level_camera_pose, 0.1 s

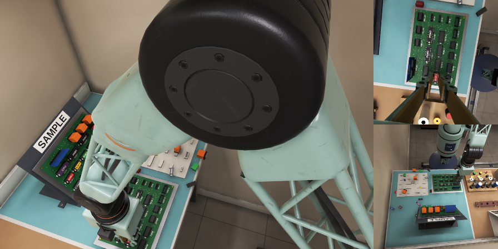R -186 864 259, 0 100 0, 95 0 -30, 20. Camera 907, -1 77 64, 100 1 0
R453716315500600500595500470020

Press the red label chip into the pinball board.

R453716315500600500595500470028
